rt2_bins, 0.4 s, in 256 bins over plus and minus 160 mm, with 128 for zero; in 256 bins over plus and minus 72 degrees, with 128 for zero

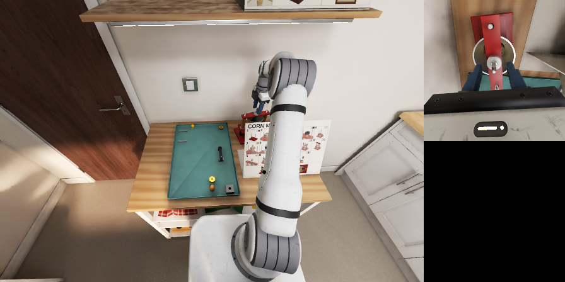R 706 -135 1075, 0 0 -100, -98 -20 0, 46. Base. Head -2 50. Camera 1 147 1638, 65 -2 -76, -4 -100 0

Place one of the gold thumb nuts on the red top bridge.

0 138 162 148 128 128 146 138 128 128 128 128 128
